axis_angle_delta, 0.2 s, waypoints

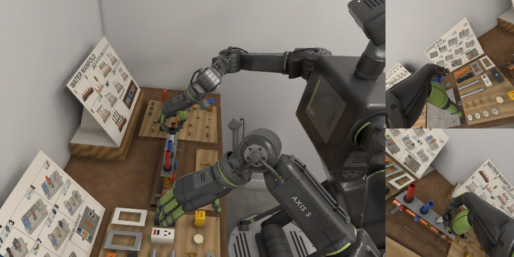R 545 -107 1000, 2 0 -100, 100 -3 2, 20, tips 15 28 124, 24 63 125, 6 64 125, -10 42 56, -22 42 51. L 519 299 1113, 0 0 -100, -100 0 0, 96, tips 15 12 123, 21 -106 124, 4 -106 125, -13 -107 122, -28 -104 102. Base. Camera 584 650 1635, -11 -76 -64, -99 8 8

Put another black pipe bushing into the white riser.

right position: 0.0 0.0 -0.6; gripper: 0.6; thumb: 0.2 1.3 -0.3; index: -0.1 -0.6 -0.2; middle: 0.0 -0.7 -0.2; ring: 0.0 -0.1 0.0; little: 0.1 -0.1 0.1
left position: 0.0 0.0 0.0; rotation: 0.60 -0.80 -0.06 0.1
base: 0.0 0.0 0.0
